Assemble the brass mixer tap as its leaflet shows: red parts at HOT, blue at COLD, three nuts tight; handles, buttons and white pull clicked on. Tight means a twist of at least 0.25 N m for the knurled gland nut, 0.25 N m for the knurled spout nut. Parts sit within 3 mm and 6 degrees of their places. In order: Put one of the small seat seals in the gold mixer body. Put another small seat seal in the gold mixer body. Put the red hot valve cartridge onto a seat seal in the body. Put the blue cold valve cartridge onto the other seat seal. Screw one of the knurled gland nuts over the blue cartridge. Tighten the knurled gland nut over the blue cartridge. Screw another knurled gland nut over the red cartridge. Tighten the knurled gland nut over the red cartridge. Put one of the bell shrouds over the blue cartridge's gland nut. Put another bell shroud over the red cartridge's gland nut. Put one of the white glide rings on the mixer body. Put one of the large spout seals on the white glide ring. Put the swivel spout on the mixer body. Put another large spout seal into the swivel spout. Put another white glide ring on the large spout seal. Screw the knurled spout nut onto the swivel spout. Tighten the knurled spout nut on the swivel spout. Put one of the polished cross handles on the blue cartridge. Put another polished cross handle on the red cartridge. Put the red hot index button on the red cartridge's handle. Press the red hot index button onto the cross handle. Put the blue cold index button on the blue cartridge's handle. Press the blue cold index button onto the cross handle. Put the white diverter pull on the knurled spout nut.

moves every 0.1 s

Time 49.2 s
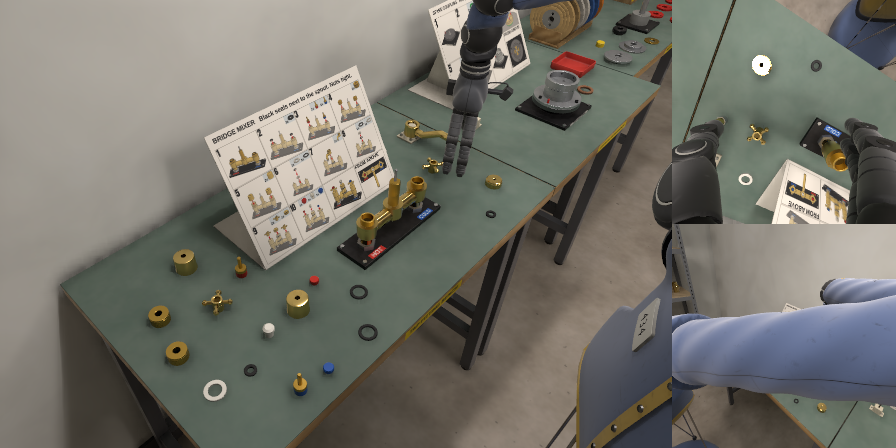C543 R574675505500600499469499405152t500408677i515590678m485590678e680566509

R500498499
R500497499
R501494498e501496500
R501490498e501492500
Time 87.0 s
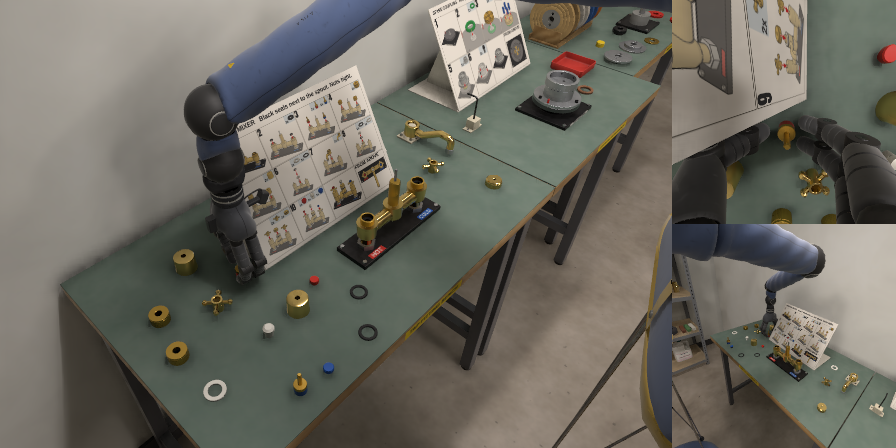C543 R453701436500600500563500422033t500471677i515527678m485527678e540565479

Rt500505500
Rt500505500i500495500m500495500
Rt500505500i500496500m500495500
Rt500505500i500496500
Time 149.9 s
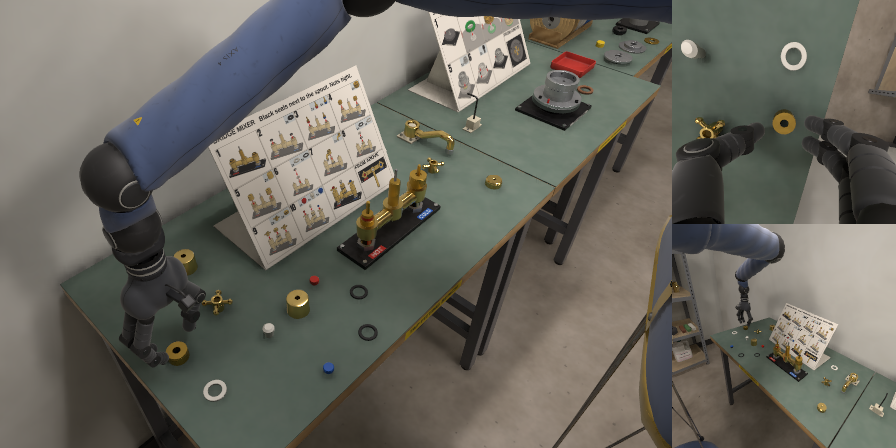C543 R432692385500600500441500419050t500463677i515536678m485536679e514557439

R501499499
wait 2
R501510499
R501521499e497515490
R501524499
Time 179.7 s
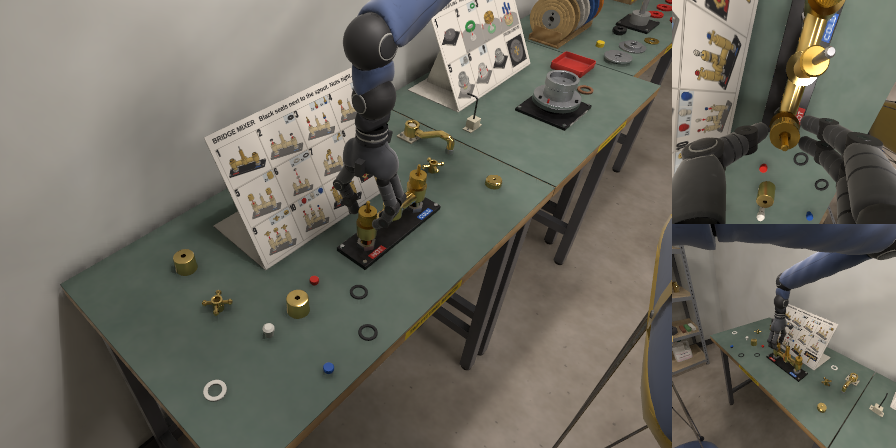C543 R519681455500600500590500457040t500468677i515531678m485531678e590541517

R500499498501452501500e496493498
R500498498501453500500
R500498497500453500500e496490498
R500498498500453500500
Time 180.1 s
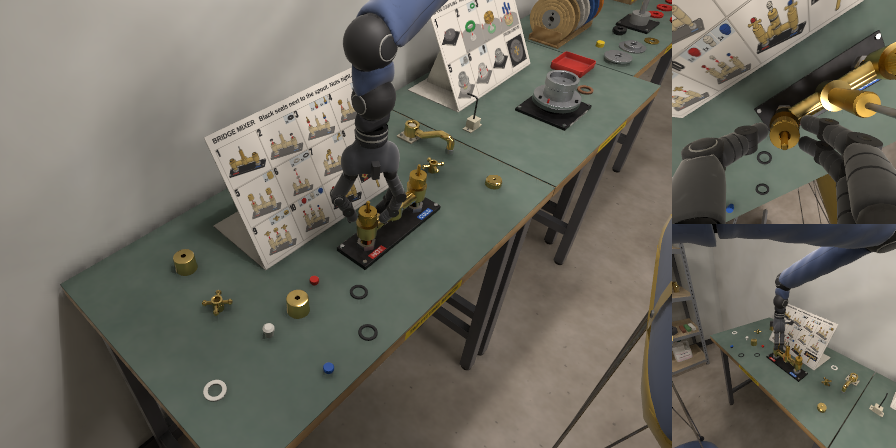C543 R519681454500600500596500529040t500468677i515531678m485531678e588537515

R501498498500453500500
R501499497500453501500e494491496
R501499498500453501500
R500498498500452500500
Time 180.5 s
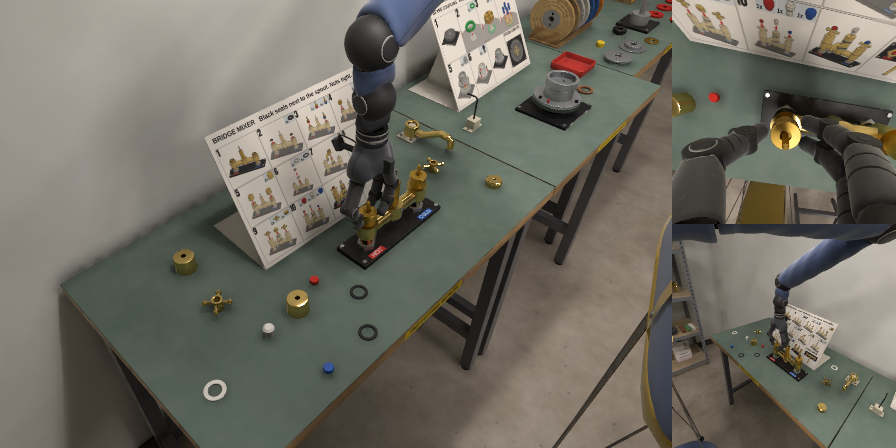C543 R519681454500600500553500585040t500468677i515531678m485531678e585532514

R501498498501452500500
R501498498501453501500e496490497
R501498498500456500500e503501502
R501499498500461500500e511521507
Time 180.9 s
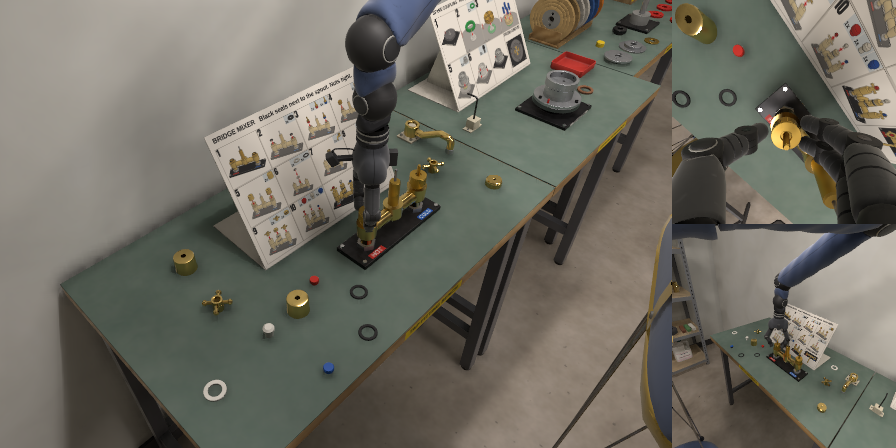C543 R519681454500600500493500600040t500468677i515531678m485531678e584529513

R502500499500474500500e513523508
hold
R500498499500498500500
hold
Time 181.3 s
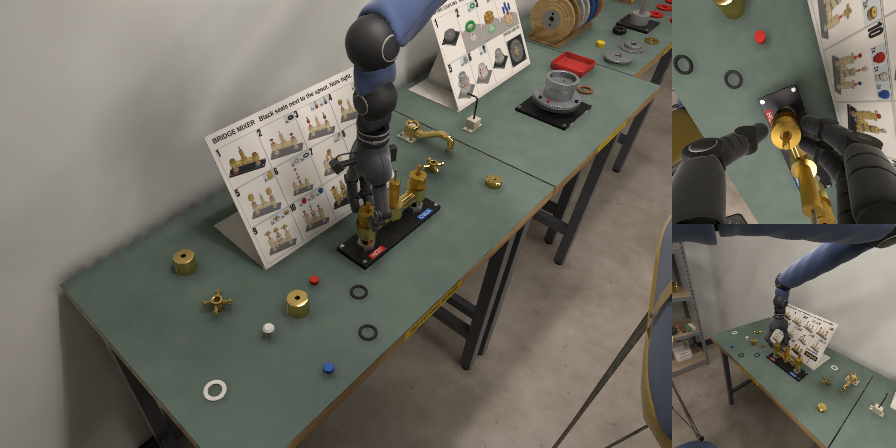C543 R520681454500600500462500593040t500468677i515531678m485531678e587535515

hold
Rt500502500i500498500m500498500
Rt500505500i500495500m500495500
R501498499500501500500t500505500i500495500
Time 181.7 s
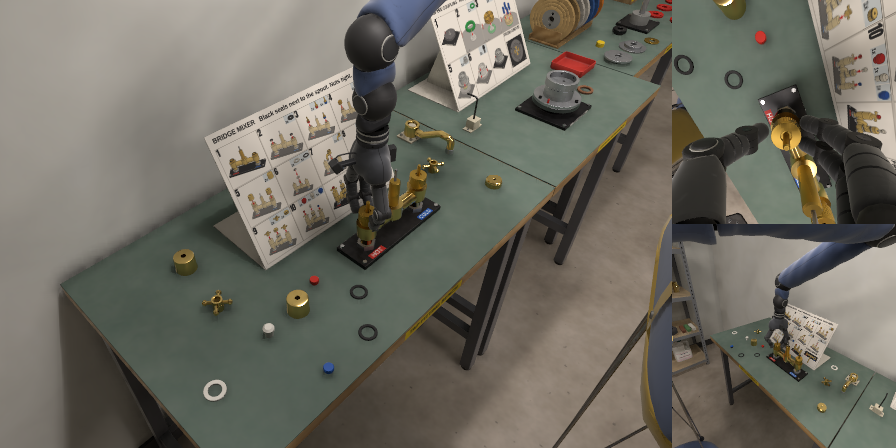C543 R519681454500600500462500593037t500470677i515529678m485529678e587535515

Rt500505500i500495500m500495500
R500499498501503500500t500505500i500495500m500495500
R500499498501506500500t500501500i500499500m500499500
R500499498500516500500t500509497i500493498m500493498
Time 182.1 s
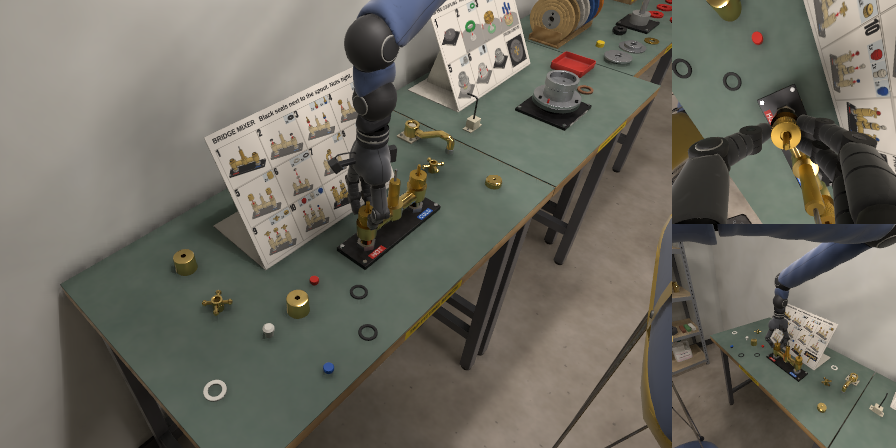C543 R519681454500600500467500595030t500473677i515526679m485526679e586535515

R500499499500527500500t500517493i500487495m500487495
R500499499500538500500t500520492i500484494m500484494
R500498499500545500500i500486495m500486495e506511503
R500498500500547500500t500520492i500485495m500484495
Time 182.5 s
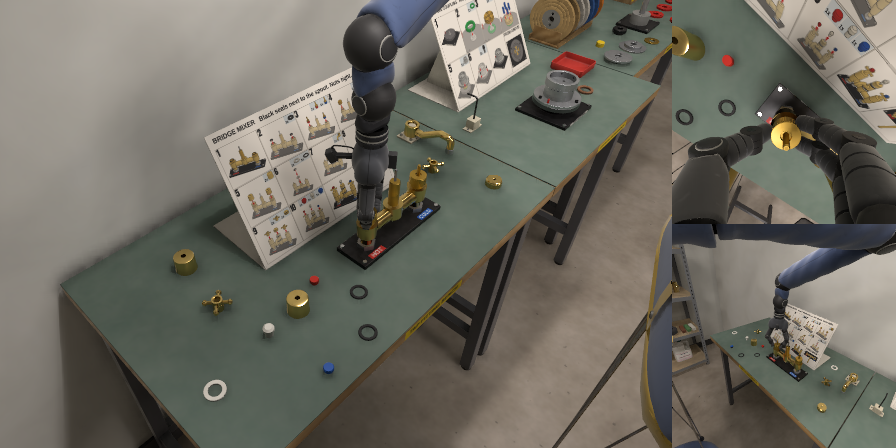C543 R519681454500600500520500598027t500475676i515524678m485525678e588539516

R500498500500547500500i500484495
R501498500500547500500
R501498500500548500500
R501498500500548500500e505507503
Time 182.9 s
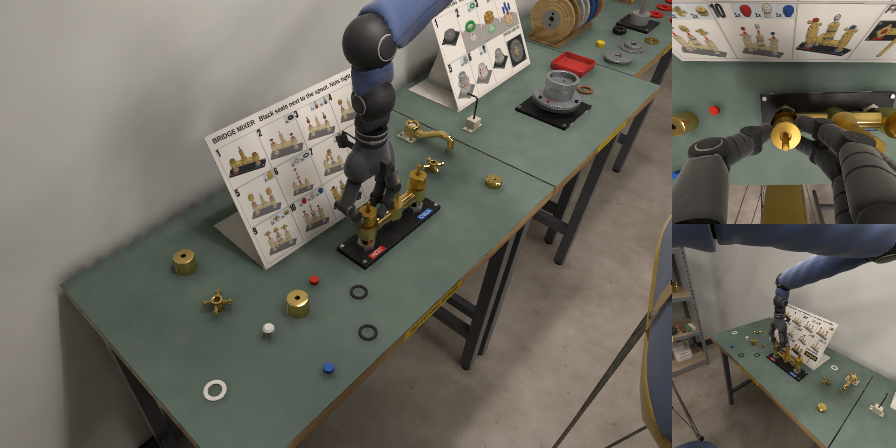C543 R519681454500600500580500560027t500475676i515524678m485524678e591544517

R501498500500547500500
R501498500500547500500i500486495m500486495
R502498500500548500500e506509502
R502498500500548500500
